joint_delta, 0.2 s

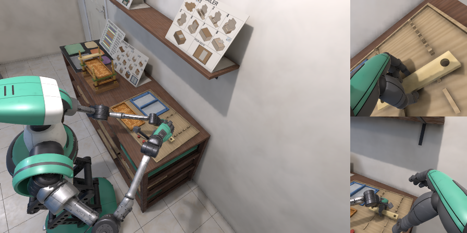R joints 63 51 -45 110 -100 47 -150, 530 -55 393, 11 64 -77, 84 36 41, 96, tips 15 -12 123, 21 106 124, 4 106 125, -13 107 122, -28 104 102. L joints 50 13 -38 54 8 -62 51, 667 194 26, 0 -2 -100, -92 -39 1, 23, tips 15 -20 124, 15 -74 125, 6 -43 75, -10 -40 66, -21 -39 60. Torso joints 300. Base. Camera 289 -665 1191, 32 61 -72, 93 -34 12

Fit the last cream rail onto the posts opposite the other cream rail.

Rt500500500i500500500m500500500r500500500 L500500500500500500500496t500496500i500504500m500500500r500500500l500500500
